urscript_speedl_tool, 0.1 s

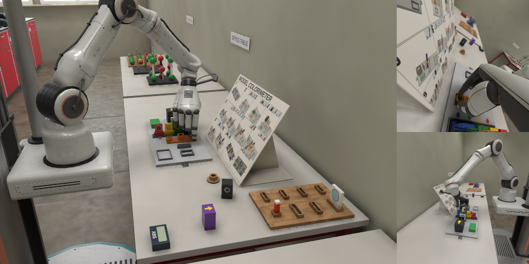R -26 552 1259, -1 100 0, -3 0 -100, 7, tips 13 47 177, 26 86 178, 9 64 99, -14 58 89, -30 58 80. Base. Camera 592, 0 40 92, 100 1 0

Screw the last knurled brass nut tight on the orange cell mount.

speedl(in_tool([0.000, 0.000, 0.000, 0.00, 0.00, 0.00]), a=5)
rq_move(255)
set_thumb([-0.012, -0.010, -0.001])
set_index([-0.012, 0.009, 0.003])
set_middle([0.000, 0.000, 0.000])
set_ring([0.000, 0.000, 0.000])
set_little([0.000, 0.000, 0.000])
set_base([0.000, 0.000, 0.00])
